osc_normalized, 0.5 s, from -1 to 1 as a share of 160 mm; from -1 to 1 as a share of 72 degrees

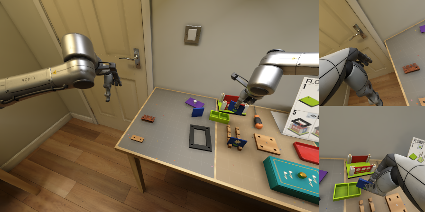R 646 -350 157, 18 14 -97, 65 -76 1, 0, tips 16 38 135, 18 55 135, 7 47 74, -11 45 66. L 604 241 239, 0 0 -100, -100 0 0, 104, tips 9 10 133, 25 -112 135, 7 -113 135, -11 -113 131. Camera 140 5 565, 75 5 -66, 7 -100 0

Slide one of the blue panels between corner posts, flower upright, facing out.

[0.569, -0.014, 0.003, -0.014, -0.006, -0.413, 1.00, 0.000, 0.000, 0.000, 0.000, 0.000, 0.000, 0.000, 0.000, 0.000, 0.000, 0.000, 0.000, -0.001, 0.005, -0.001, 0.000, 0.000, 0.000, -1.00, 0.000, 0.000, 0.000, 0.000, 0.000, 0.000, 0.000, 0.000, 0.000, 0.000, 0.000, 0.000]
